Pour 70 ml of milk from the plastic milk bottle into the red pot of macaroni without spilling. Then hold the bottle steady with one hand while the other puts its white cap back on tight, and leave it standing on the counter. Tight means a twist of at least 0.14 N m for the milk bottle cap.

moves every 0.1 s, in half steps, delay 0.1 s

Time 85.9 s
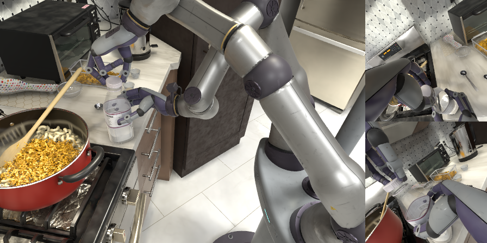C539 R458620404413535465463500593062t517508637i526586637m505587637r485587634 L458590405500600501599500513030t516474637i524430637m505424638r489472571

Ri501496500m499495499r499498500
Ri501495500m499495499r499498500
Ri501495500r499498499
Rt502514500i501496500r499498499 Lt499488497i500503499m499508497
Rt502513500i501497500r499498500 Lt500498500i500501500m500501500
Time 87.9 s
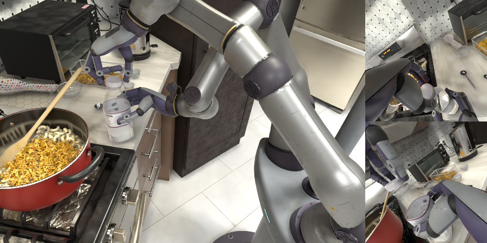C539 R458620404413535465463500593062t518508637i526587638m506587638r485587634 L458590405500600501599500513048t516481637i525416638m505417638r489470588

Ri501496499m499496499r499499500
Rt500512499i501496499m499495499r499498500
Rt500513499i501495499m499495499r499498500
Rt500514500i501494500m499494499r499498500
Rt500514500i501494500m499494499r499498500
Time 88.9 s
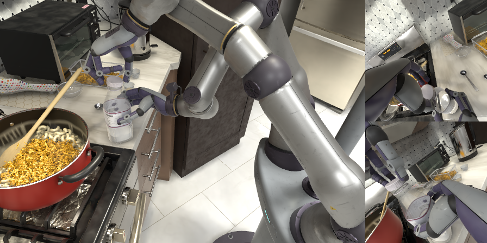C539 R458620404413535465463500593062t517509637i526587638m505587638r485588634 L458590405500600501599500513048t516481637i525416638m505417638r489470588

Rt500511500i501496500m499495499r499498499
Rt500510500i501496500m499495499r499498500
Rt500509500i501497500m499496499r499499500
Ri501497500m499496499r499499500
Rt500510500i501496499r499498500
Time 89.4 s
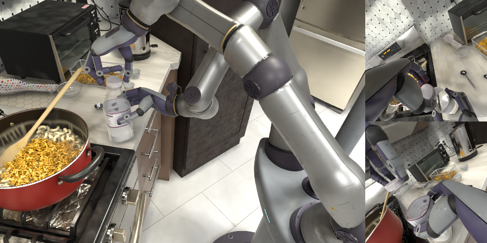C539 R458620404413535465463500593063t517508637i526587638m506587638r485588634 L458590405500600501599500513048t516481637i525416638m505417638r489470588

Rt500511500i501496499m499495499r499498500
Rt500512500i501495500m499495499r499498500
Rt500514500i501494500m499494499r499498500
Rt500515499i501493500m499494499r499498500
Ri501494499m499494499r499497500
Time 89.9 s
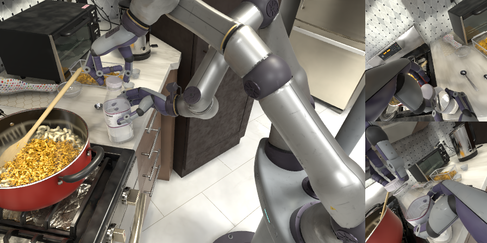C539 R458620404413535465463500593062t517508637i526587638m506587638r485588634 L458590405500600501599500513048t516481637i525416638m505417638r489470588

Ri501494499m499494499r499497500
Rt501514499i501494499m499494499r499497500
Rt500512500i501495500r499498499
Rt500511500i501496500m499495499r499498499
Rt500510500i501496500m499495499r499498500
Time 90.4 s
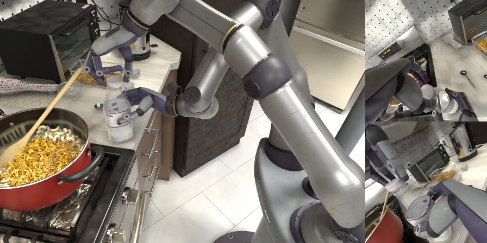C539 R458620404413535465463500593062t517509637i526587638m505587638r485587634 L458590405500600501599500513048t516481637i525416638m506417638r489470588

Rt500510500i501497500r499499500
Rt500511499i501496499m499495499r499498500
Rt501512499i501495499m499495499r499498500
Rt501514499i501494499r499498500
Ri501495500m499495499r499498500
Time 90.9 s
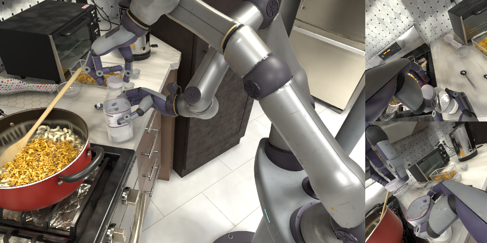C539 R458620404413535465463500593062t517508637i526587638m505587638r485588634 L458590405500600501599500513048t516481637i525416638m506417638r489470588

Rt500512500i501495500m499495499r499498500
Rt500511500i501496500m499495499r499498500
Rt500510500i501496500m499495499r499498500
Ri501497500m499496499r499498500
Ri501496500m499496499r499498500
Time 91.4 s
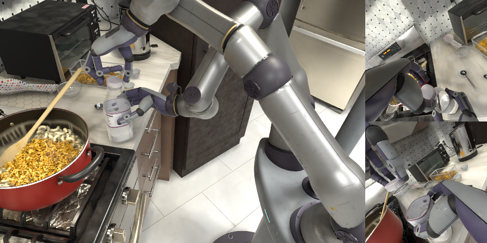C539 R458620404413535465463500593062t517508637i526587638m505587638r485588634 L458590405500600501599500513048t516481637i525416638m506417638r489470588

Rt500511500i501496500m499495499r499498500
Rt500512500i501495500m499495499r499498499
Ri501495499m499495499r499498499
Rt501513499i501495499m499495499r499498500
Rt501514499i501495499m499494499r499498500
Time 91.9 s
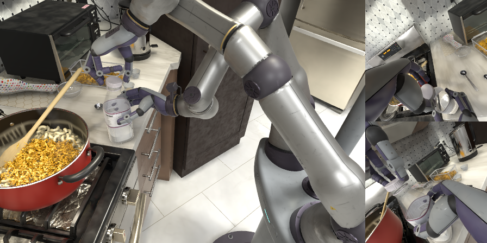C539 R458620404413535465463500593062t517508637i526587638m505587638r485588634 L458590405500600501599500513048t516481637i525416638m506417638r489470588

Rt501515499i501494500m499494499r499498500
Rt500513500i501494500m499494499r499498500
Rt500512500i501495500m499494499r499498500
Rt500510500i501496500m499495499r499498500
Ri501496499m499495499r499498500
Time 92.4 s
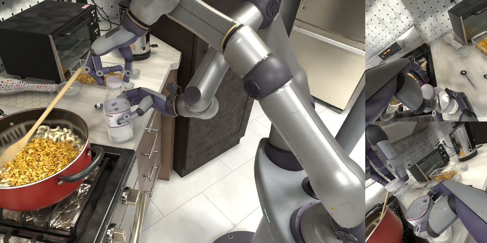C539 R458620404413535465463500593062t517509637i526587638m505587638r485588634 L458590405500600501599500513048t516481637i525416638m505417638r489470588

Ri501496499m499495499r499498500
Rt500512499i501496499m499495499r499498500
Rt500513499i501495500m499495499r499498500
Rt500514499i501494500m499494499r499498499
Ri501494500m499494499r499498499
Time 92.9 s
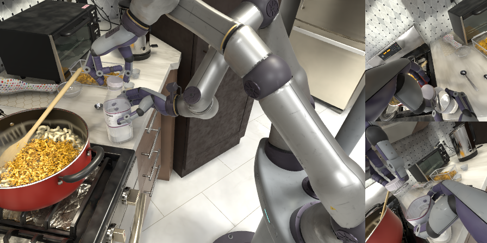C539 R458620404413535465463500593062t517509637i526587638m506587638r485588634 L458590405500600501599500513048t516481637i525416638m506417638r489470588

Rt500512500i501495500m499495499r499498500
Rt500511500i501496500m499495499r499498500
Rt500510500i501496500m499495499r499499500
Ri501496499r499498500
Ri501496499m499495499r499498500
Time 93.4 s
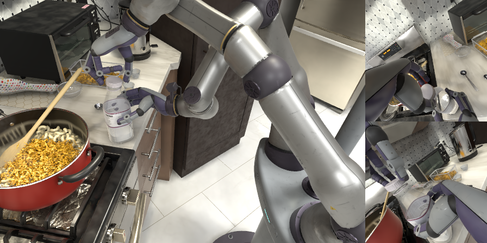C539 R458620404413535465463500593062t517508637i526587638m505587638r485588634 L458590405500600501599500513048t516481637i525416638m505417638r489470588

Rt500512499i501496499m499495499r499498500
Rt500514499i501495500m499495499r499498500
Ri501494500m499494499r499498500
Ri501494500m499494499r499498500
Rt500512500i501495500m499495499r499498500
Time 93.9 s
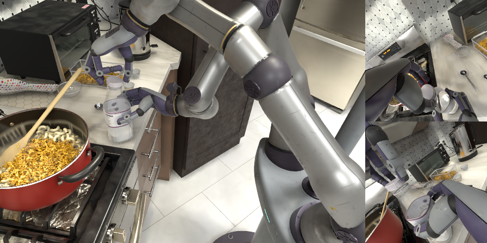C539 R458620404413535465463500593062t517509637i526587638m505587638r485588634 L458590405500600501599500513048t516481637i525416638m506417638r489470588

Rt500510500i501496500m499495499r499498500
Rt500509500i501497500m499495499r499498500
Ri501497500m499496499r499498500
Rt501510499i501496499m499495499r499498499
Rt501511500i501496499m499495499r499498499
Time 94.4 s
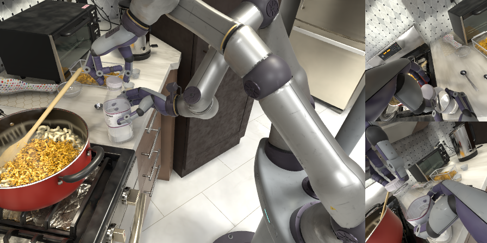C539 R458620404413535465463500593062t517508637i526587638m506587638r485588634 L458590405500600501599500513048t516481637i525416638m506417638r489470588

Rt501512500i501495500m499495499r499498500
Rt500512500i501495500m499495499r499499500
Rt500513500i501495500m499495499r499498500
Ri501495499m499495499r499498500
Ri501495499m499495499r499498500
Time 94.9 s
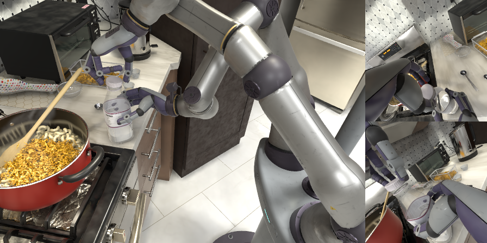C539 R458620404413535465463500593062t517509637i526587638m505587638r485588634 L458590405500600501599500513048t516481637i525416638m506417638r489470588

Ri501495499m499494499r499498500
Rt500515499i501493500m499494499r499497500
Rt500516499i501493500m499493499r499497500
Ri501493500m499493499r499497500
Ri501493499m499494499r499497499
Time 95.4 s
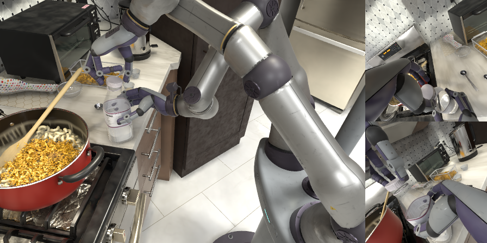C539 R458620404413535465463500593061t517509637i526586638m505587638r485587634 L458590405500600501599500513048t516481637i525416638m506417638r489470588

Rt501514499i501494499m499494499r499497499
Rt500512500i501496500m499495499r499498500
Rt500511500i501497500m499495499r499499500
Rt500510500i501497500m499496499r499499500
Ri501496499m499496499r499498500
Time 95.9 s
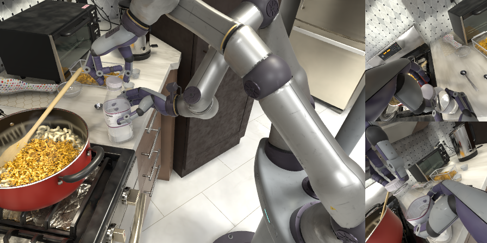C539 R458620404413535465463500593062t517509637i526587638m506587638r485588634 L458590405500600501599500513048t516481637i525416638m506417638r489470588

Rt500513499i501495499m499495499r499498500
Rt501515499i501494499m499494499r499498500
Rt501516499i501493500m499493499r499497500
Ri501493500m499494499r499497500
Rt500514499i501494499r499497499
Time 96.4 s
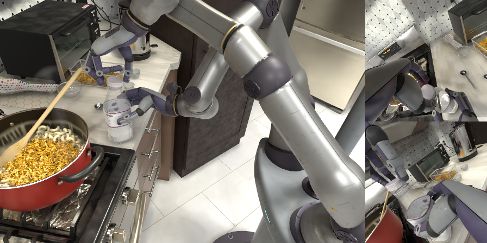C539 R458620404413535465463500593061t517509637i526587638m506587638r485587634 L458590405500600501599500513048t516481637i525416638m506417638r489470588

Rt500512499i501495499r499498499
Rt500511500i501496500m499495499r499498500
Rt500510500i501496500m499495499r499499500
Rt500509500i501497500m499496499r499499500
Ri501497500m499496499r499498500
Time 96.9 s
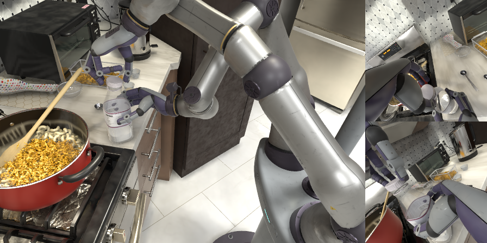C539 R458620404413535465463500593062t517508637i526587638m505587638r485588634 L458590405500600501599500513048t516481637i525416638m505417638r489470588

Rt500512500i501496500m499495499r499498500
Rt500514499i501494499r499498500
Rt500515499i501494499m499494499r499498500
Ri501494499m499494499r499498500
Ri501494500m499494499r499497500
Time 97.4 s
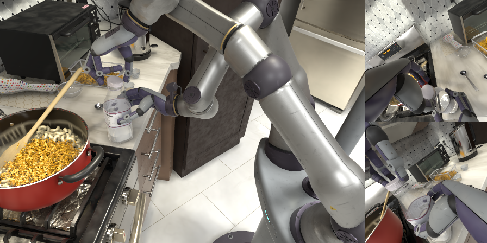C539 R458620404413535465463500593061t517509637i526587638m505587638r485588634 L458590405500600501599500513048t516481637i525416638m506417638r489470588

Rt500512500i501495500m499494499r499497499
Ri501495500m499495499r499498499
Rt500510500i501496500m499495499r499498500
Ri501496500m499495499r499499500
Rt501513499i501495499m499495499r499498500
